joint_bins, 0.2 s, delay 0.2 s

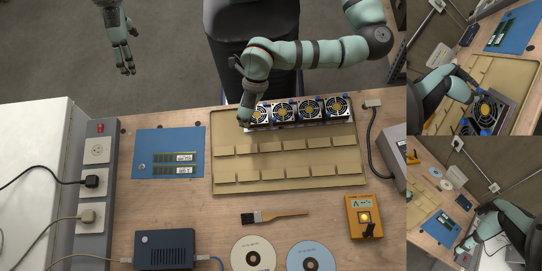R joints 121 86 -70 114 -118 108 -158, 446 -234 1245, 0 0 -100, 100 0 0, 81, tips 13 -10 103, 18 89 104, 3 90 105. L joints 71 32 -57 109 74 -105 95, 489 -8 946, 0 0 -100, -94 34 0, 7, tips 13 -25 104, 13 -54 106, 5 -37 60. Torso joints 237. Camera 932 75 1900, -38 -20 -90, -3 98 -20

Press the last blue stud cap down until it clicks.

128 128 128 128 128 128 128 255 128 128 128 128 128 128 128 128 128 131 127 130 124 130 128 125 24 128 128 128 128 128 128 128 128 128 128
